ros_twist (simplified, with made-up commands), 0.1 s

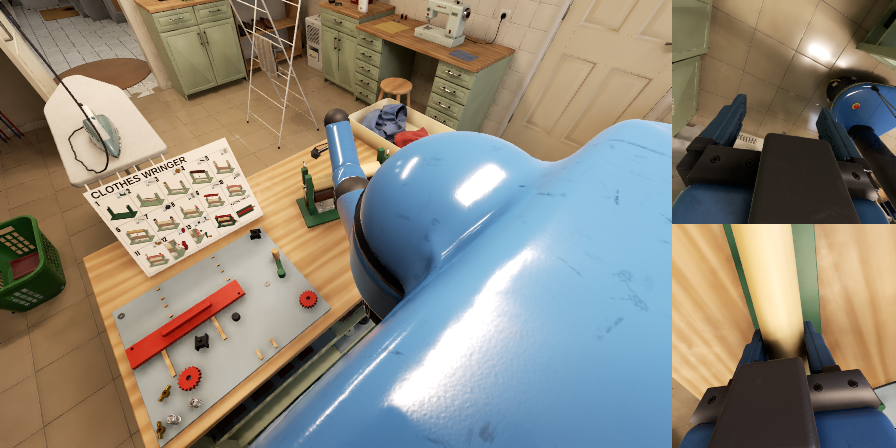R 483 -716 959, -10 -14 -98, -83 55 0, 50. L 322 669 843, 0 0 -100, 0 -100 0, 94. Base. Head -55 51. Camera 75 -64 1627, 36 -52 -77, -82 -57 0

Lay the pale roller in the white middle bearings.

right_twist: {linear: {x: 0.002, y: -0.003, z: -0.019}, angular: {x: 0.00, y: 0.00, z: 0.00}}
right_gripper: {position: 0.041}
left_twist: {linear: {x: 0.000, y: 0.000, z: 0.000}, angular: {x: 0.00, y: 0.00, z: 0.00}}
left_gripper: {position: 0.094}
cmd_vel: {linear: {x: 0.000, y: 0.000}, angular: {z: 0.00}}
head: {pan: 0.00, tilt: 0.00}
